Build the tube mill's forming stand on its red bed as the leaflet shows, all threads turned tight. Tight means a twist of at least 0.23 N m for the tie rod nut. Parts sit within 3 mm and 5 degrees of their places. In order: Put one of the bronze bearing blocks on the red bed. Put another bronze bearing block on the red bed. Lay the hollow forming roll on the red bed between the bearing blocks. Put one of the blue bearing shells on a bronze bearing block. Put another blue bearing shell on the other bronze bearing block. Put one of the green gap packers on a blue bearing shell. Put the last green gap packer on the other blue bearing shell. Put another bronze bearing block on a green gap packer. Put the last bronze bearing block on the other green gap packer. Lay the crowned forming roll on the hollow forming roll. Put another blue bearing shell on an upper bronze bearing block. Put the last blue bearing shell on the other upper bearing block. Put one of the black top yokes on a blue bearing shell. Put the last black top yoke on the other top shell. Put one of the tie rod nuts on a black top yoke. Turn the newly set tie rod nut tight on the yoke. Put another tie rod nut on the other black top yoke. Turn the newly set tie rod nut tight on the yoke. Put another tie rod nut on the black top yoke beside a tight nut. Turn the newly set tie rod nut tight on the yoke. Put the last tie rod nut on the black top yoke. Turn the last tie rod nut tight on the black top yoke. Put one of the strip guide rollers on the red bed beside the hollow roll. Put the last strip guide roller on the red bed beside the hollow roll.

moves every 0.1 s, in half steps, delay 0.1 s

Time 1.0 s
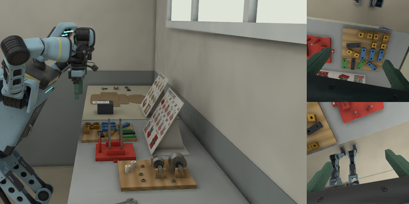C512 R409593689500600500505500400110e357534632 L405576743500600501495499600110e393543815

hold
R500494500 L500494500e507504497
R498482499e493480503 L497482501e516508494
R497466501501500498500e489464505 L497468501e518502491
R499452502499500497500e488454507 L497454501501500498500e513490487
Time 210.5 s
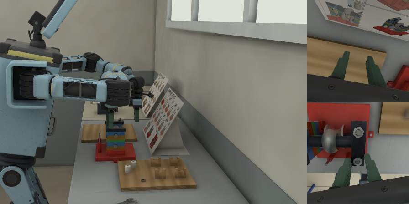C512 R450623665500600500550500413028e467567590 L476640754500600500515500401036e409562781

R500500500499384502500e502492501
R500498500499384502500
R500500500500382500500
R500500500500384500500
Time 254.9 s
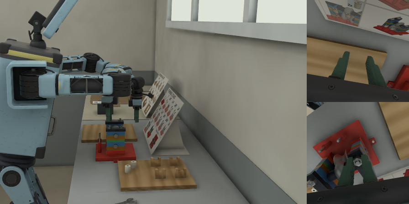C512 R445624696500600500523500597016e466566622 L476640754500600500515500401036e409562781

R501500498501616498500
R501500498501616498500e500500500
R501500498501616498500
R501500498501616498500
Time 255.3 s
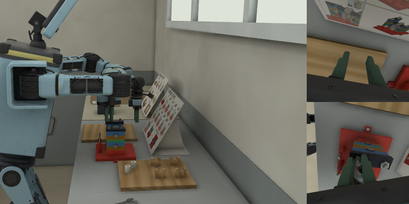C512 R445624696500600500590500544016e466566622 L476641754500600500515500401036e409562781

R501500498501616498500e500498500
R501500498501616498500
R501500498501618498500
R501500498501616498500e500500500
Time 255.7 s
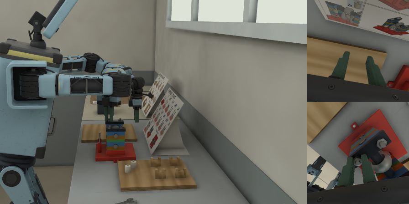C512 R445624696500600500591500458016e466566622 L476640754500600500515500401036e409562781

R501500498501616498500
R501500498501616498500
R501500498501616498500e500500500
R501500498501614498500
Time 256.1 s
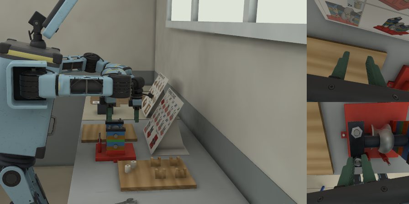C512 R445624696500600500524500403016e466567622 L476641754500600500515500401036e409562781

R501500498501612498500
R501500498501602498500e500498500
R501500498501584498512
R501500498501544498500
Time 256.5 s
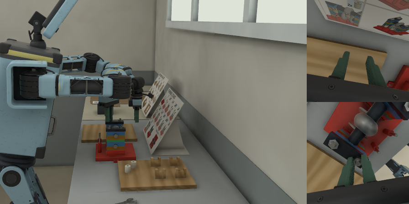C512 R445624696500600500444500417016e466567622 L476641754500600500515500401036e409562781

R500500500500512500500
hold
R499500502500484500500
R500500500500440500500
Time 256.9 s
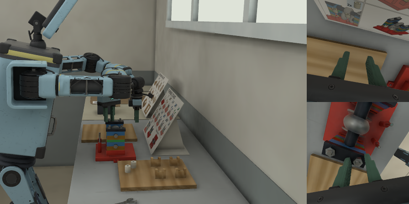C512 R445624696500600500428500430028e466567622 L476640754500600500515500401036e409562781

R500500500500402500500
R500500500500386500500e500492500
R500500500499384502500
R500500500499386502500
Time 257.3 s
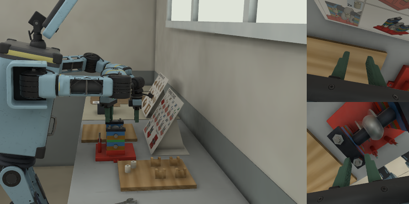C512 R445624696500600500485500401028e466567622 L476640754500600500515500401036e409562781

R500500500499384502500
R500498500500384500500e501494503
R500500500500384500500
R500500500497382501500
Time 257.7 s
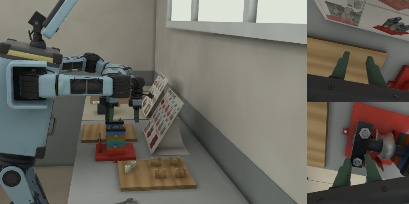C512 R445624696500600500566500425028e466566621 L476641754500600500514500401036e409562781

R500498500497382501500
R500500500499382502500e500494500
R500500500499384502500
R500500500500384500500
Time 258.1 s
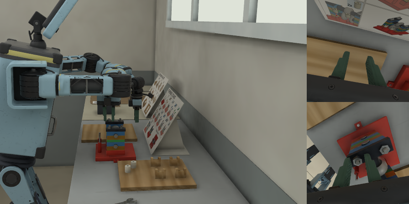C512 R445624696500600500600500505028e466566622 L476640754500600500515500401036e409562781

R500500500500384500500
R500500500499382502500e500494500
R500500500499384502500
R500500500500384500500
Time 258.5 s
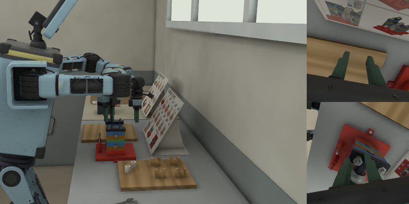C512 R445624696500600500559500581028e466565622 L476640754500600500515500401036e409562781

R500500500500384500500
R500498500497384501500e499494502
R500500500497384501500
R500500500500384500500
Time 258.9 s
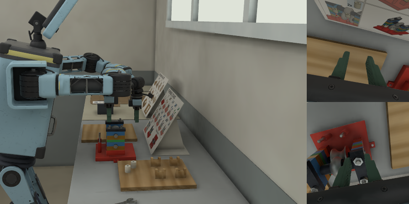C512 R445624696500600500475500597028e466565622 L476640754500600500515500401036e409562781

R500500500499386502500
R500500500499396502500e500494500
R500500500500418500479
R500500500500456500500
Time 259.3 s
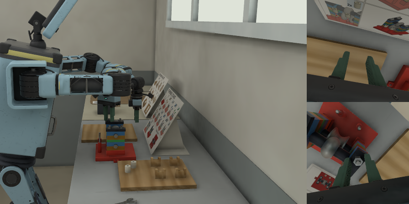C512 R445624696500600500411500545028e466565622 L476641754500600500514500401036e409562781

hold
hold
hold
hold
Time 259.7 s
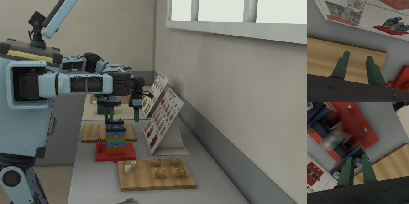C512 R445624696500600500404500527016e466564622 L476641754500600500515500401036e409562781

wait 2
R502500501500550500500
R502500501501598498500
R502500501501614498500e501498498
R503500499501616498500
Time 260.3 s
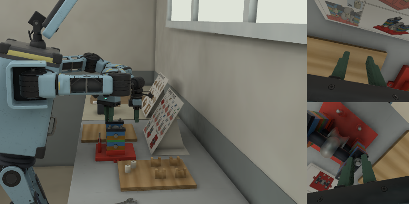C512 R444624696500600500420500559016e466565622 L476640754500600500515500401036e409562781

R503500499501616498500
R503500499501616498500e500498500
R503500499499616497500
R503500499499616497500
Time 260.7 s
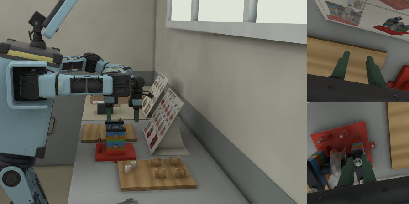C512 R444624696499600500496500600016e466565622 L476640754500600500515500401036e409562781

R503500499499618497500
R503500499499618497500e500496500
R503500499499618497500
R501500498499616497500
